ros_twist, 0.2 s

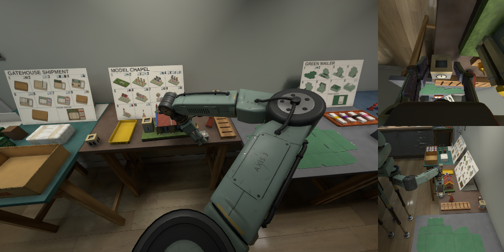R 667 -99 874, 7 -52 -85, 99 14 0, 58. Base. Head -5 43. Camera 239 -7 1346, 73 -7 -68, -9 -100 0

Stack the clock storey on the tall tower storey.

twist: {linear: {x: 0.004, y: -0.007, z: -0.012}, angular: {x: 0.00, y: 0.00, z: 0.00}}
gripper: {position: 0.058}
cmd_vel: {linear: {x: 0.000, y: 0.000}, angular: {z: 0.00}}
head: {pan: 0.00, tilt: 0.00}
